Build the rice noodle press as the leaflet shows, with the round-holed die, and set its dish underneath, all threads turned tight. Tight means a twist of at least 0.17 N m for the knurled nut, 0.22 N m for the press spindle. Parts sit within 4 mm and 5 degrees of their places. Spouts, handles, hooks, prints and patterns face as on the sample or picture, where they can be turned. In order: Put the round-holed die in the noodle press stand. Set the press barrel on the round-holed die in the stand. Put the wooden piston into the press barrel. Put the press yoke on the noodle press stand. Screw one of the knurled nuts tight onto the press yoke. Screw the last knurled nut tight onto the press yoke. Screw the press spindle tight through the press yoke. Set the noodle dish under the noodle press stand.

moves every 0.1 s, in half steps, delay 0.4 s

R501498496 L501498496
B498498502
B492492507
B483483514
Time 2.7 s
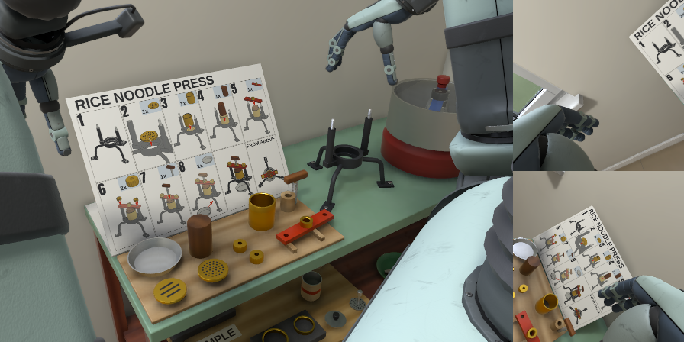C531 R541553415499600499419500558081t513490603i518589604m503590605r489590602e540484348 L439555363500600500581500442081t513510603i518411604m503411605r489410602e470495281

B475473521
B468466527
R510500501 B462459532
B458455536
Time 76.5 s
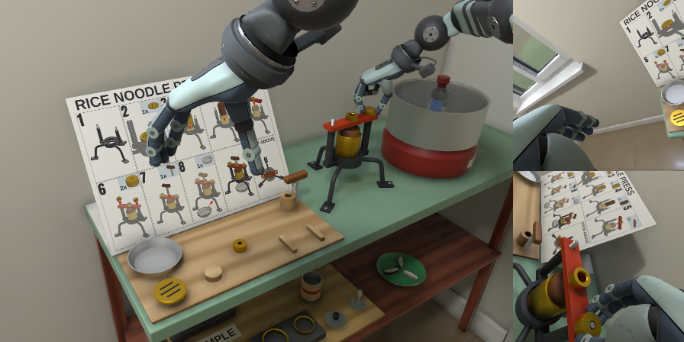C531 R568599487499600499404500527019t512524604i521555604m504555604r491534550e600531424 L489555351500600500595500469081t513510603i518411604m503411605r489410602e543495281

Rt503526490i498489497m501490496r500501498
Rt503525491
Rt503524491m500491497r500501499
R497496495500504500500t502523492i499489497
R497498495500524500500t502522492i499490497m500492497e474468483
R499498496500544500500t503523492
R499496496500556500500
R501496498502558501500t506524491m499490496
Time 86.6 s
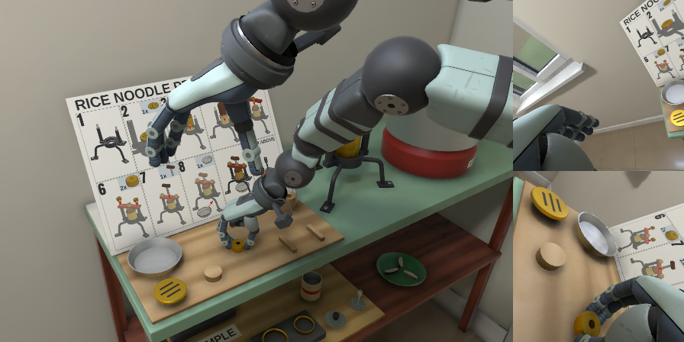C531 R495640419500600499402500522021t513523604i519557605m505556605r491534551e545541378 L489555351500600500595500469081t513510603i518411604m503411605r489410602e543495282

R546426547
R553430556m500493498r500501498
R557434563
R559436564500502500500
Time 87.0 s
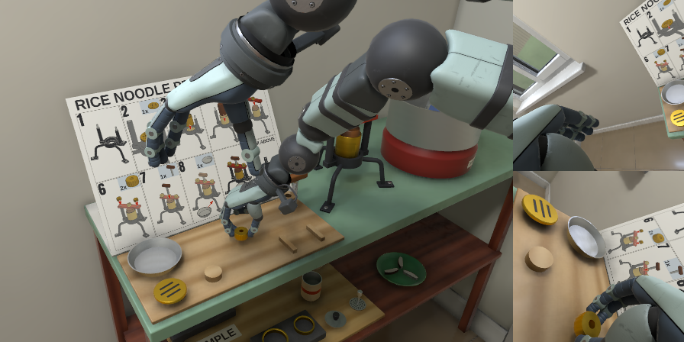C531 R499630423500600500402500522020t512523604i520557605m505556605r491535549e547533379 L489555351500600500595500469081t513510603i518411604m503411605r489410602e543495282

R559440564e532474538
R559440564e533480540
R560442566
R562444567
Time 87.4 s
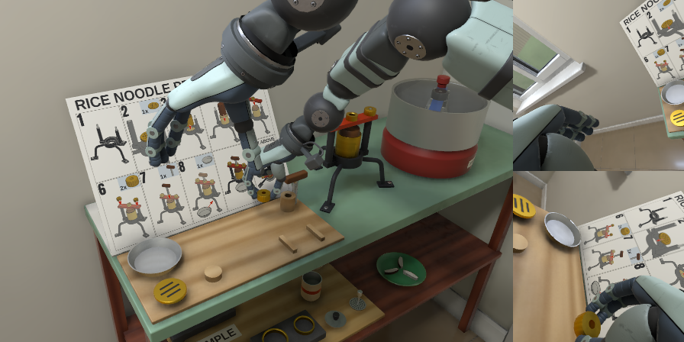C531 R511617436500600499403500522020t512524604i520557605m505556605r491535547e553524386 L489555351500600500595500469081t513510603i518411604m503411605r489410602e543495282

R562446567502502501500
R562446567
R562446567
R562448567
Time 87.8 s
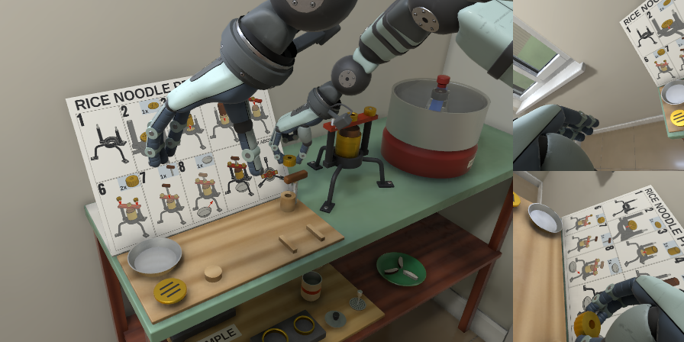C531 R523605450500600499403500523020t512524604i520557605m505556605r491536547e562519395 L489555351500600500595500469081t513510603i518411604m503411605r489410602e543495282

R556458561
R546468551
R534480537
R522492522t503514496i498492498r500501500
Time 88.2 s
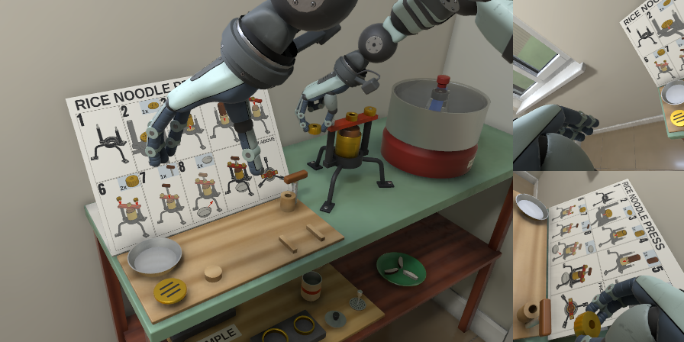C531 R537595464499600500403499523020t512524604i520557605m505556605r491536547e573516404 L489555351500600500595500469081t513510603i518411604m503411605r489410602e543495281

hold
R503498499
hold
hold
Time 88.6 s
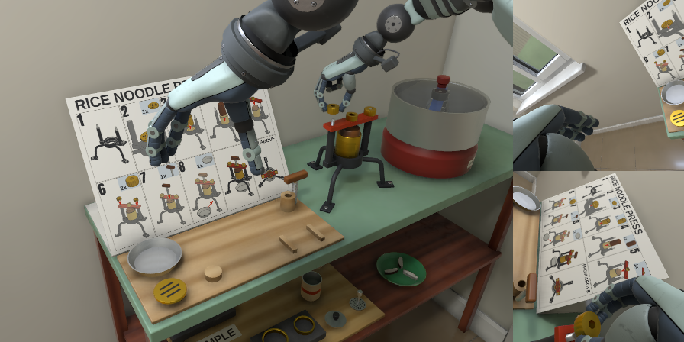C531 R545591473500600500403500523020t512523604i520557605m505556605r491536547e582518411 L489555351500600500595500469081t513510603i518411604m503411605r489410602e543495281

hold
hold
hold
R502498494t500514496
hold
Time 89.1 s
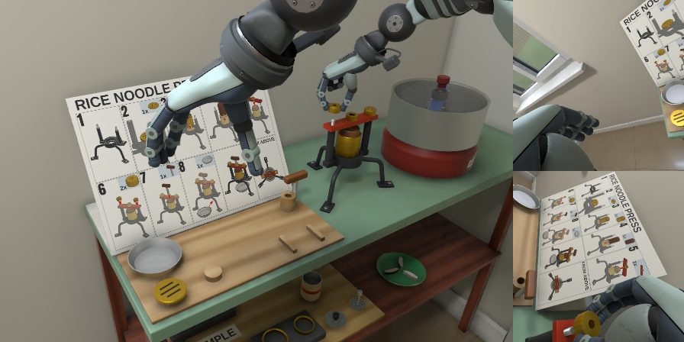C531 R545591473500600500403500523020t513523604i519557605m505555605r491536547e582518411 L489555351500600500595500469081t513510603i518411604m503411605r489410602e543495281

hold
hold
R501504496
R501514496
R503516499
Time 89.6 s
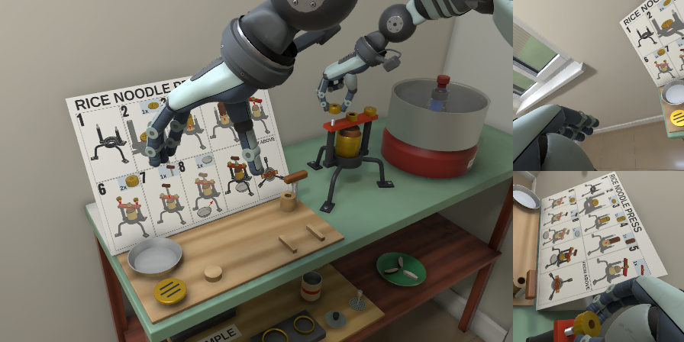C531 R545591473500600500403500523020t512523604i519557605m505556605r491536547e582518411 L489555351500600500595500469081t513510603i518411604m503411605r489410602e543495281

R503514499
R501512496
R501512496
R501510496
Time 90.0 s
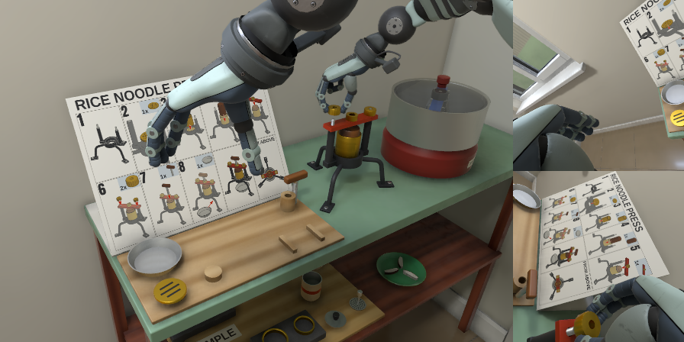C531 R545593473499600500403499523020t512523604i519557605m505556605r491536547e581519412 L489555351500600500595500469081t513510603i518411604m503411605r489410602e543495281

R501510496
hold
hold
hold
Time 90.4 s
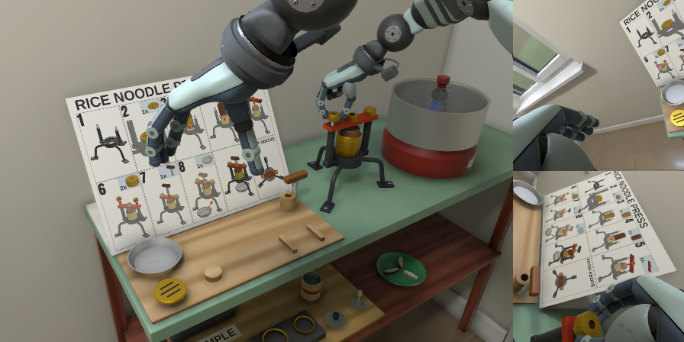C531 R545596473500600500403500523020t512523604i519557605m505556605r491536547e581520412 L489555351500600500595500469081t513510603i518411604m503411605r489410602e543495281

hold
hold
R499500496t500507498i500496499m500497498
R497502495t500501500i500499500m500499500
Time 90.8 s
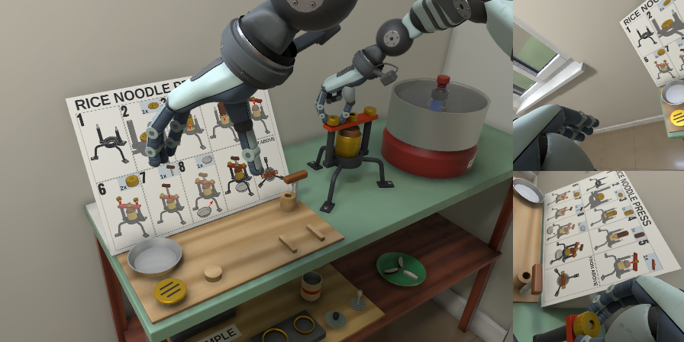C531 R545598473500600500403500523020t512523604i519557605m505556605r491536547e580521412 L489555351500600500595500469081t513510603i518411604m503411605r489410602e543495281

R495502496t500499500i500501500m500501500
R492500497497500501500
R489500494i500502500m500501500
R485500493500500500500i500501500
R480500489t501501499i500504500m500504500
R477500488t502504499i500503500r500500501
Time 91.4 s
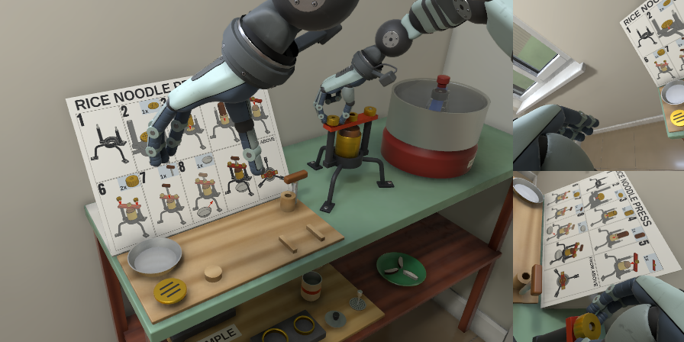C531 R544598473499600500403499523025t511519605i519557605m505556605r491536547e580522413 L489555351500600500595500469081t513510603i518411604m503411605r489410602e543495282

R472500489t503503499i500506500m500507500r500499503
R471500492t503507499m500504500r500499504
R468500500t501506499i500507500m500506500r500499504
R468500506t499506499r500499504
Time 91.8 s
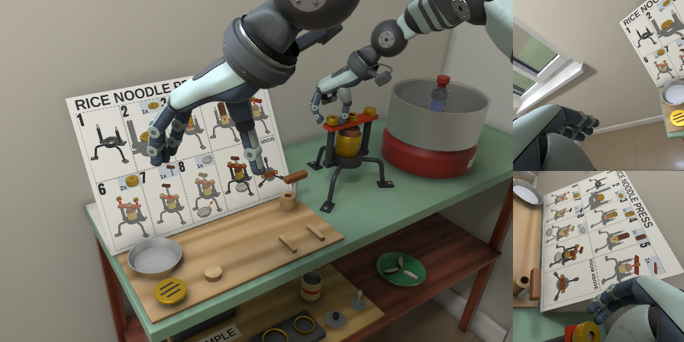C531 R541598471500600499403500524037t510510605i520561605m505559605r491536547e579522412 L489555351500600500595500469081t513510603i518411604m503411605r489410602e543495282

R475498513t498499500i500507500m500507500r500499504
R484498518t498493500i500508500m500508500r500499504
R495496522t498491501i500506500m500507500
R505496523i500502500
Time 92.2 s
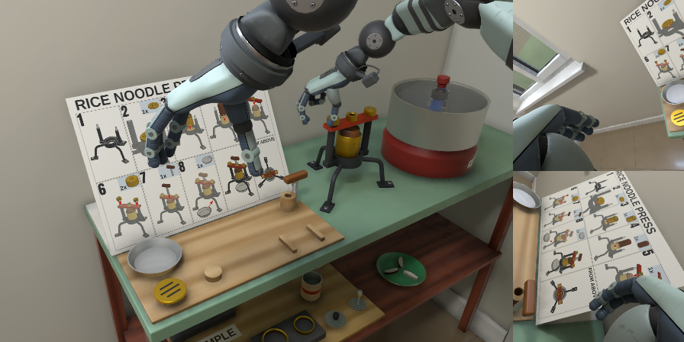C531 R534598471500600499403500523040t515514604i520567605m505565605r491535552e577524411 L488555351500600500595500469081t513510603i518411604m503411605r489410602e543495282

R517498518t499494500
R528500509
R532500500t499494500
R532500492t500492500
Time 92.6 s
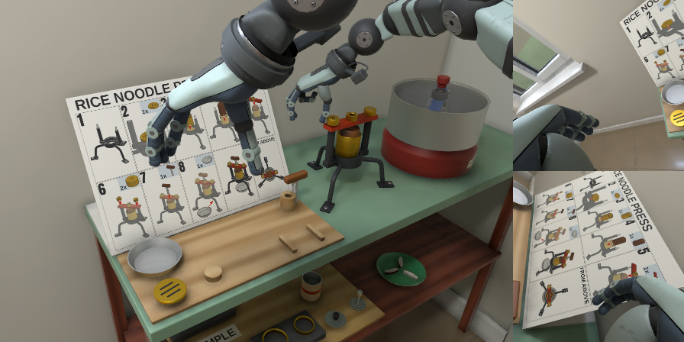C531 R532598476499600499403500523052t514509605i520574605m505573605r491534555e580529416 L489555351500600500595500469081t513510603i518411604m503411605r489410602e543495281

R527498482t502491500
R519498475t503492500
R508496471t504495500
R499496470t505498500
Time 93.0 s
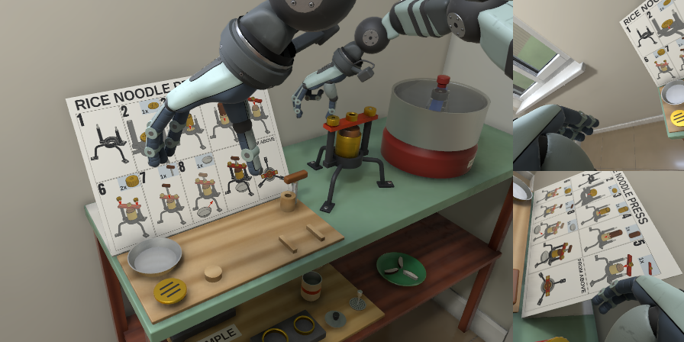C531 R537599478500600499403500523053t510508605i520574605m505573605r491534556e583528417 L489555351500600500595500469081t513510603i518411604m503411605r489410602e543495281

R491498476t504501500
R485498480t503503500
R481498487t502505500
R478498495t501507500
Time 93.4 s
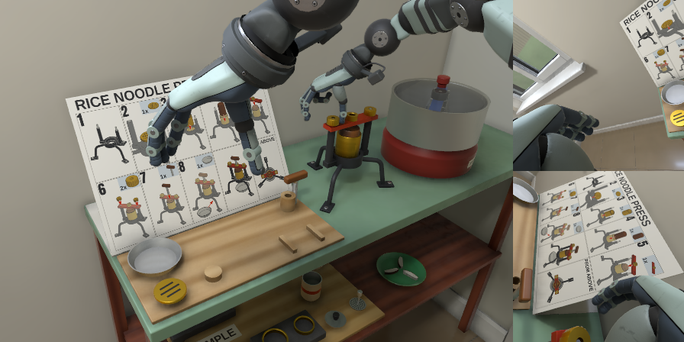C531 R539598473499600499403500523062t512499604i520574605m505573605r491534556e580523413 L489555351500600500595500469081t513510603i518411604m503411605r489410602e543495281

R475498504t499507500
R479498512t497507500
R487498521t496506500
R498498527t494504500
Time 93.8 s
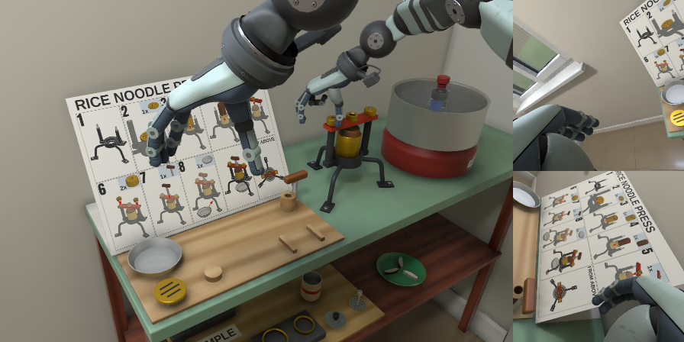C531 R535598471499600499403499523061t517500604i520574605m505573605r491534556e577523411 L489555351500600500595500469081t513510603i518411604m503411605r489410602e543495282

R513498525
R523498518t495500500
R527498507t497498500
R529498495t498496500
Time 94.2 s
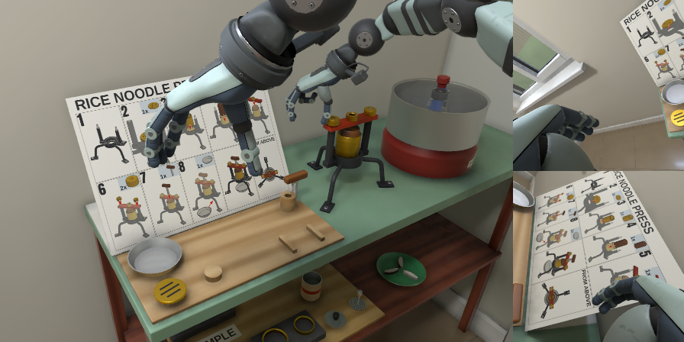C531 R531598475500600499403500523053t515508604i520574605m505573605r491534556e579528415 L488555351500600500595500469081t513510603i518411604m503411605r489410602e543495282

R525498487t500494501
R521498482t502493501
R514498475t504493501e484490486
R509496473t506495500
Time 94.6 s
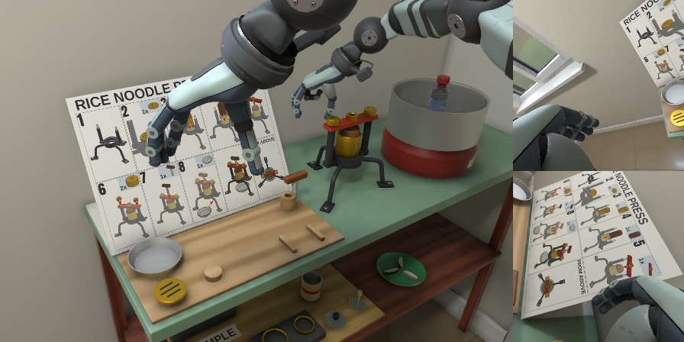C531 R536599478500600499403500523050t509511604i520574605m505573605r491534556e582528417 L489555351500600500595500469081t513510603i518411604m503411605r489410602e543495281

R502496480t507498500
hold
R500498494t505503500
Rt504504500
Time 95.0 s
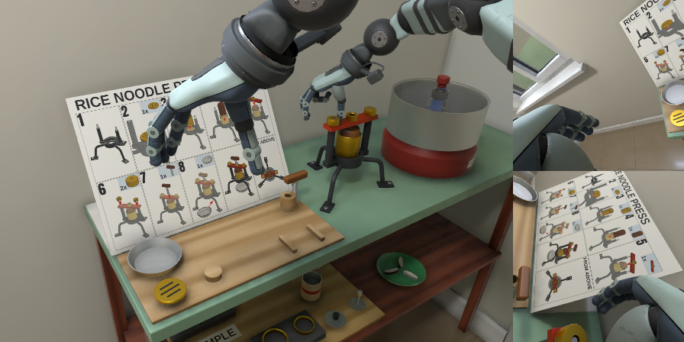C531 R540599475499600499403500523059t508502605i520574605m505573605r491534556e580525414 L489555351500600500595500469081t513510603i518411604m503411605r489410602e543495281

Rt504505500
Rt503506500
hold
Rt501507500
